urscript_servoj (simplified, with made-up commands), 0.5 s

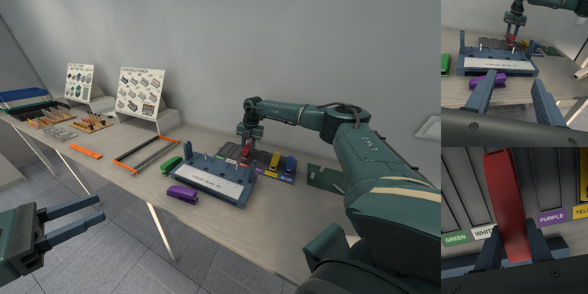R joints 96 54 -102 64 -84 84 -113, 546 -441 948, 1 0 -100, -84 -54 -1, 30. L joints 42 70 -50 129 -49 27 -57, 389 91 1072, 26 -95 -18, -97 -26 1, 48. Torso joints 393. Base. Camera 107 -44 1341, 72 -41 -55, -49 -87 0
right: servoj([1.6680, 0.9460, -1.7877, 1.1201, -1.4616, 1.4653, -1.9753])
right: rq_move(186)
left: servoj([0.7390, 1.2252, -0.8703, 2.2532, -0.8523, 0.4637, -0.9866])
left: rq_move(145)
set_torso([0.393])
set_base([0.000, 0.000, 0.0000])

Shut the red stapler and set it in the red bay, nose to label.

right: servoj([1.6090, 0.8804, -1.7771, 0.9379, -1.4262, 1.4540, -2.1013])
right: rq_move(208)
left: servoj([0.7378, 1.2261, -0.8692, 2.2539, -0.8509, 0.4636, -0.9879])
set_base([0.000, 0.000, -0.0001])
